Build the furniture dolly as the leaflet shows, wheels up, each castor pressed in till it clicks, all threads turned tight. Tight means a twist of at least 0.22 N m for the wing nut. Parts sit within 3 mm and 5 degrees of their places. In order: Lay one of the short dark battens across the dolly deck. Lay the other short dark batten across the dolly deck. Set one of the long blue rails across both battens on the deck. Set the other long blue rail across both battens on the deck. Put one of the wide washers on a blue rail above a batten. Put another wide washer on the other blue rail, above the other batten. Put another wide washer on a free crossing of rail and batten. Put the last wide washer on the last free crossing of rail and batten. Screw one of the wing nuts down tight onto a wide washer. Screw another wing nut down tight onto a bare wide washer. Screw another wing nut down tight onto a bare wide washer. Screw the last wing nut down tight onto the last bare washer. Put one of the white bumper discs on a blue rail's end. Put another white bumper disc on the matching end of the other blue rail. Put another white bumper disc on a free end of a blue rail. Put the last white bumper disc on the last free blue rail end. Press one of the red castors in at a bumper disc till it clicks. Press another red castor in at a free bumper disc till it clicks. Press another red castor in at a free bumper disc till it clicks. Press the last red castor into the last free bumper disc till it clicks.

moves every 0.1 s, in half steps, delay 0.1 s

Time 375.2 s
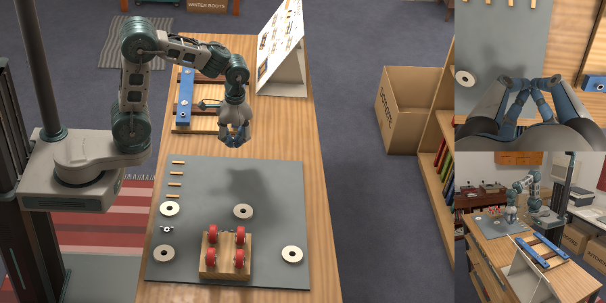C542 R511801603500600499561500579008t500487657i514500657m500514657r485500657e446707587

R432494611500446500500
R432492611499446502500
R432492611501448503500
R432490611502448501500
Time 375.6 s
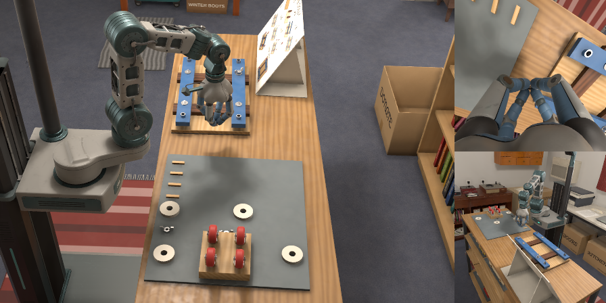C542 R496799627500600499526501597008t500487657i514500657m500514657r485500657e439707593

R432490611502446501500
R432490611502446501500
R435490606502450501500
R441490593502456501500
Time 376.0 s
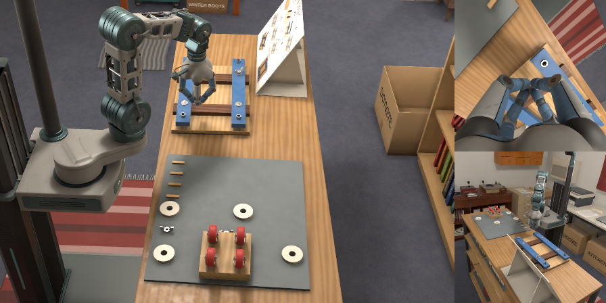C542 R481796651500600499487501599008t500487657i514500657m500514657r485500657e437707601

R456492569500466500500
R475496543500478500500
R488500519502490501500
hold
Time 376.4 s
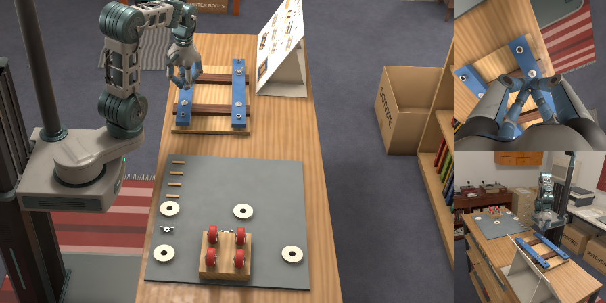C542 R473795664500600499465501594008t500487657i514500657m500514657r485500657e436707607

hold
hold
hold
hold
R500502500
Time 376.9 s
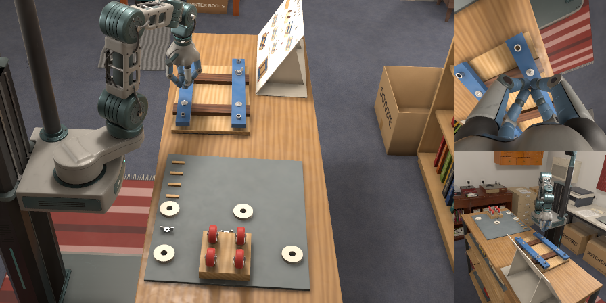C542 R473795664500600500465500594008t500487657i514500657m500514657r485500657e436707606

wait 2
R500520500
R501540498
R501556498
R499562497
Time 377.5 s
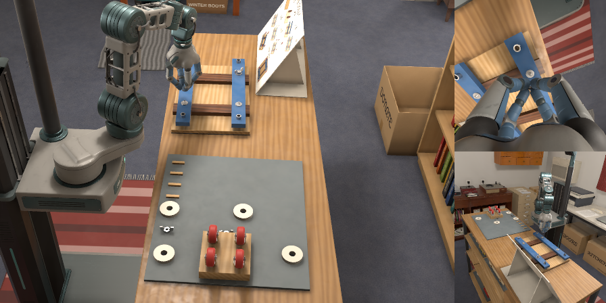C542 R473800664500600500465500594008t500487657i514500657m500514657r485500657e438708609

R498548499
R500528500
R500516500
R501512498500502500500
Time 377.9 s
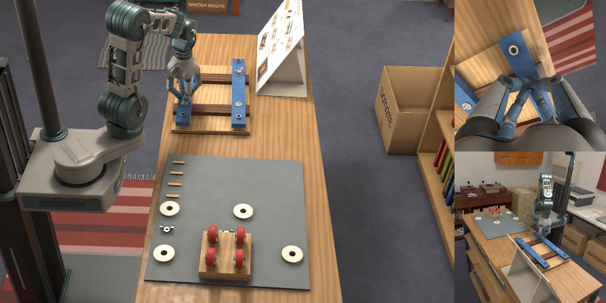C542 R472808664500600500465500594008t500487657i514500657m500514657r485500657e440708611

R500508500500512500500
R503504499500526500500
R503504499500550500500e487498506
R502504501500572500500
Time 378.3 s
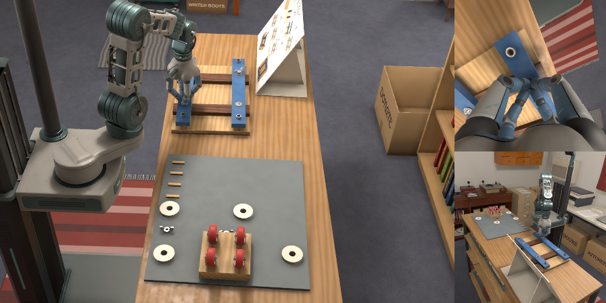C542 R472809664499600500478500598007t500487657i514500657m500513657r485500657e439708612

R500504500500590500500t500503498m500496499
R500504500500600500500
R500504500500604500500
R502504501500602500500
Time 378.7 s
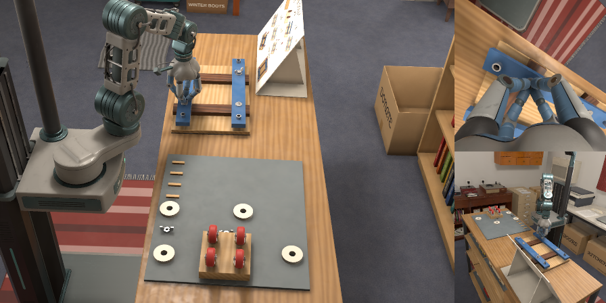C542 R472809664499600500543500590007t500487657i514500657m500513657r485500657e436708614

R501506498500596500500
R501506498500584500500
R500504500500562500500
R500504500500540500500
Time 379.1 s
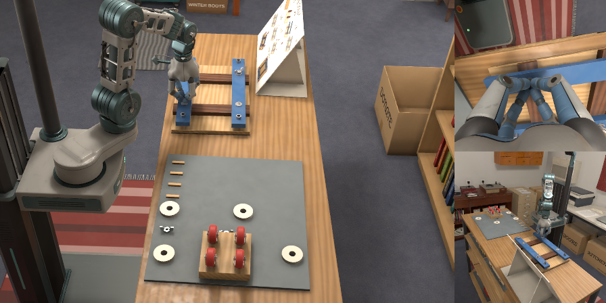C542 R472809664500600501589500546007t500487657i514500657m500513657r485500657e434708616

R500506500500520500500
hold
hold
R501504498t500502499i496500499m500498499r503500499
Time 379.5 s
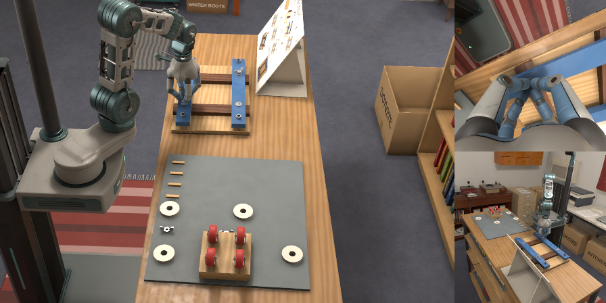C542 R472809664500600501594500535008t500487657i515500658m500513658r485500657e433708616

R501502498t500501500i499500500m500499500r501500500
Rt500499500i501500500m500501500r499500500
Rt500497500i503500500m500503500r497500500
Rt500495500i505500500m500505500r495500500
Rt500484500i516500500m500518500r484500500
Ri516500499m500515500r487500500
Rt500491500i509500499m500510500r492500500
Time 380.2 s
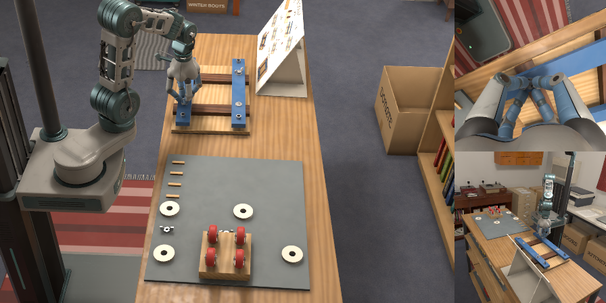C542 R473809664500600501594500535029t500476657i525500658m500524658r475500657e433708616

Ri502500500
hold
hold
R498500503497500501500t500491500i509500500m500509500r491500500
R497500508i509500500
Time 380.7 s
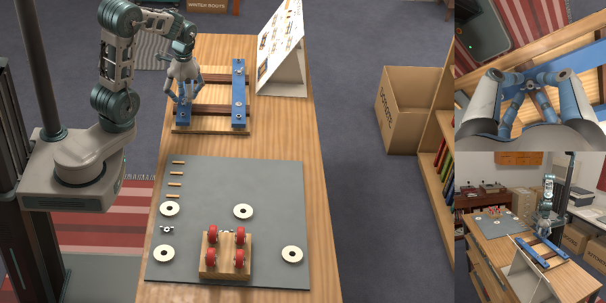C542 R473809664500600501594500534040t500470657i530500658m500530658r471500657e433708616

R496500510
R496500510
R495500511
R494502513r499500500
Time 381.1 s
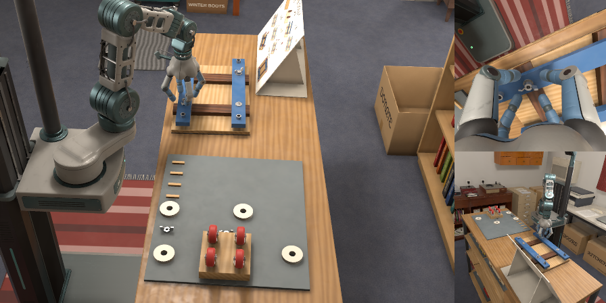C542 R472809666499600500594501534057t500462657i538500658m500538658r462500657e433708618

R496502510
R494502506
R474502507500494500500
R452502512500486500500
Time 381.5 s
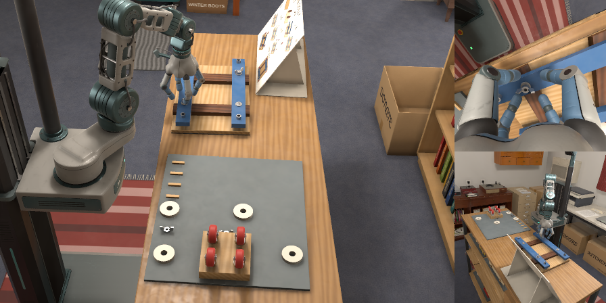C542 R470809668499600499594501535058t500462657i539500658m500538658r462500657e432708618

R452502524500484500500
R466502535500484500500
R495504542500484500500r504500500
R519504541500484500500
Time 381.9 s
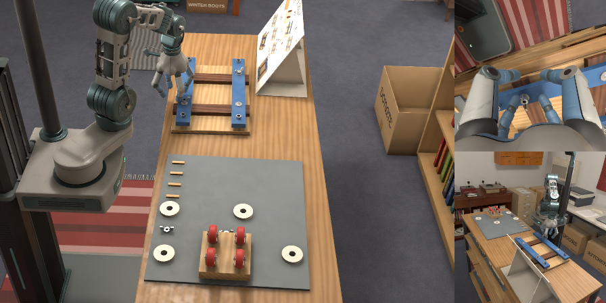C542 R462809673500600499589501546058t500462657i539500658m500538658r458500658e430708622

R540502523500484500500r506500499
R551502502500484500500r505500499
R546502480502484501500
R531504463502486501500r499500500
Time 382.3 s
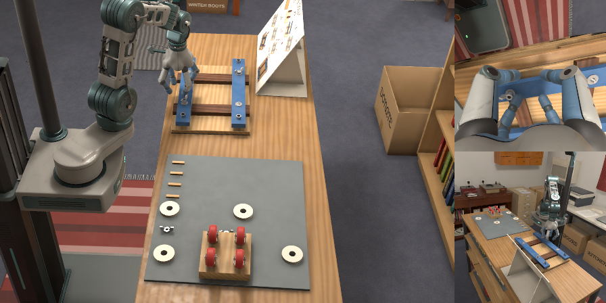C542 R470809677500600499583501556058t500462657i539500658m500538658r466500657e436710624

R502504452500486500500r496500501
R477504450500484500500r494500501
R455504462500484500500r493500502
R443502478500486500500r493500502
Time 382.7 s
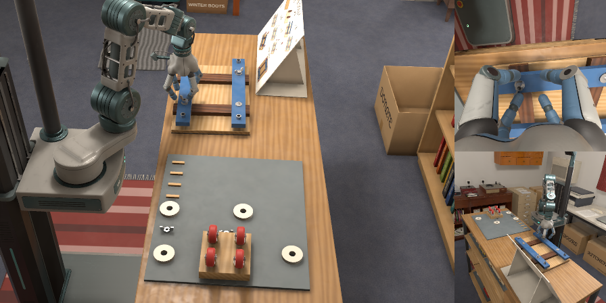C542 R470809668500600500576500565058t500462657i539500658m500538658r465500657e433708616

R443502504500484500500r496500501
R456502524499484502500
R482504539499486502500r503500499
R505504544500484500500r505500499
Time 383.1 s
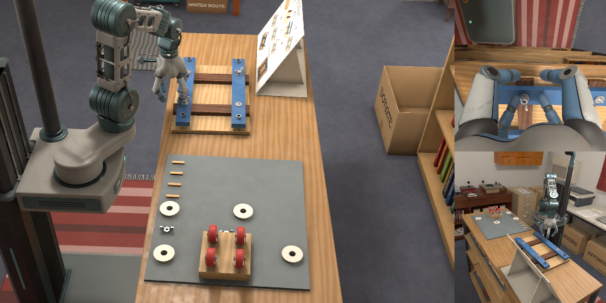C542 R460809669500600499568501573058t500462657i539500658m500538658r456500659e430708617

R528502534500484500500r506500499
R545502522500484500500r507500499
R552504497502484501500r503500499
R542504475502484501500
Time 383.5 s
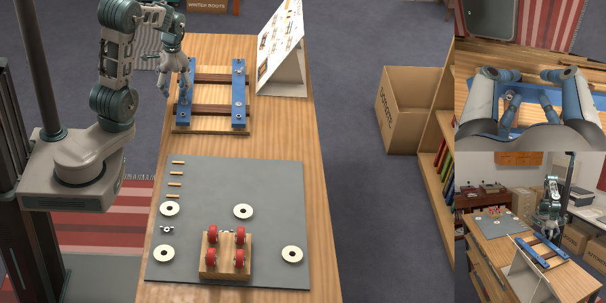C542 R466809675500600499559501581058t500462657i539500658m500538658r465500657e435709622

R521502456501486498500r497500500
R497502446500486500500r495500501
R470502450500484500500e470488457
R455502459500484500500r494500502
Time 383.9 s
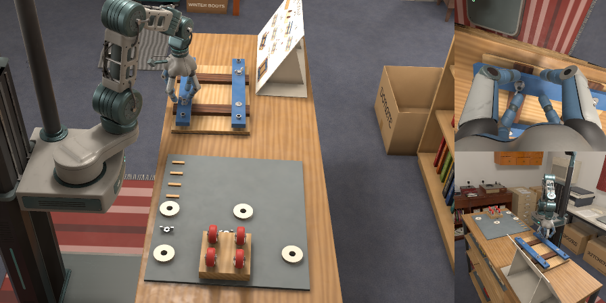C542 R468809667500600500549501587058t500462657i539500658m500538658r465500656e433708614

R446504484500484500500
R450504508499486502500
R469504530497486501500
R489502543500484500500r504500499
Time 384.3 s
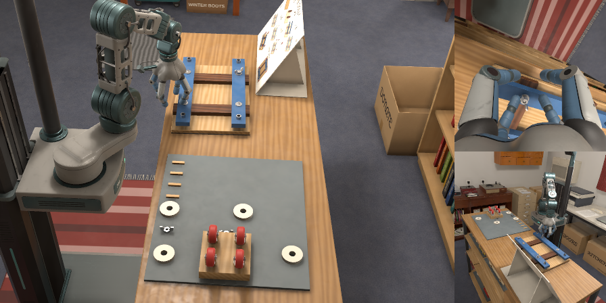C542 R459809664500600499539501592058t500462657i539500658m500538658r457500659e429707612

R514502545500484500500r505500499
R536502537500484500500r506500499
R548504514500484500500
R549504491502484501500
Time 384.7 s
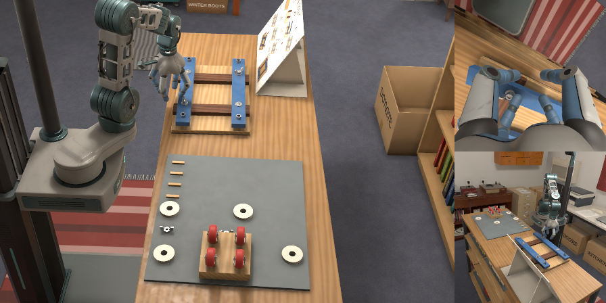C542 R462809672500600499528501596058t500462657i539500658m500538658r464500657e434708619

R534502465502484501500
R516502449500484500500r496500501
R490504441500486500500r495500501
R470504447500486500500r494500501
